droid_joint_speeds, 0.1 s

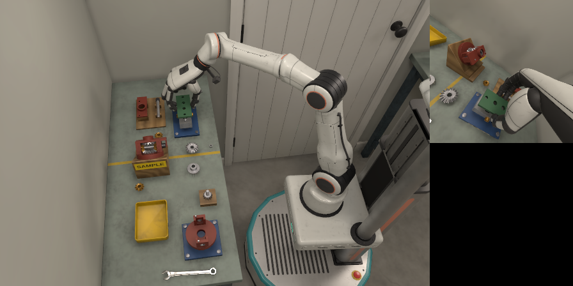R joints 42 15 87 15 66 -79, 594 -326 114, 1 1 -100, 100 9 1, 50, tips 22 30 176, 34 102 178, 9 102 177, -14 60 80, -31 60 72. Torso joints 349. Base. Camera 503 617 1147, -2 -59 -81, -100 4 0

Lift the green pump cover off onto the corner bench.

[0.00, 0.00, -0.04, -0.03, 0.04, 0.01, 0.74, 0.000, 0.000, 0.000, 0.000, 0.000, 0.000, 0.000, 0.000, 0.000, 0.000, 0.000, 0.000, 0.000, 0.000, 0.000, 0.000, 0.000, 0.000, 0.00]
